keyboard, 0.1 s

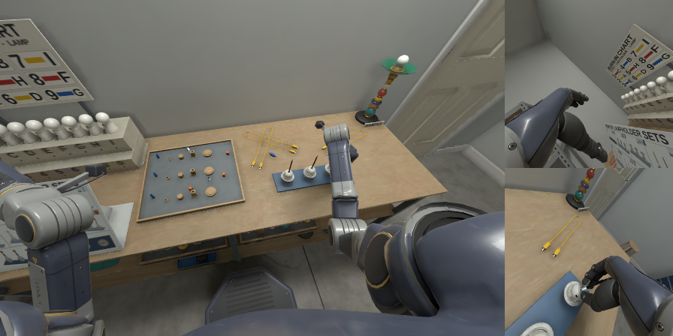R 365 606 481, 0 100 -1, 90 0 44, 11, tips 15 34 124, 24 60 125, 6 60 125, -10 40 64, -22 39 56. L -520 318 194, -76 62 19, 54 77 -36, 96, tips 15 12 123, 21 -106 124, 4 -106 125, -13 -107 122, -28 -104 102. Base. Head -11 54. Camera 711, 0 81 59, 100 0 0

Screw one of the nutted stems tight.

R> d1 q11 z4 middle 0 -1 -1 little 1 0 2
